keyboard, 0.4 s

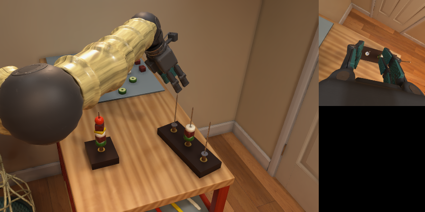R 78 554 907, 43 86 28, 54 0 -84, 52. Base. Camera 803, 3 59 81, 100 -5 0

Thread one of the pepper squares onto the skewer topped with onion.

> a50 f11 w75 e1
